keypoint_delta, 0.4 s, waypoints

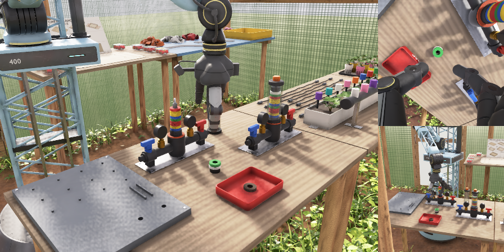R 58 317 836, -2 100 1, -4 -1 100, 44, tips 0 -35 176, 30 124 157, 0 32 178, -30 124 157. Camera 459, -1 37 93, 100 2 0

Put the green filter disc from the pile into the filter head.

R508623492483499496521500501t500500500i500500501m500500500r500500500
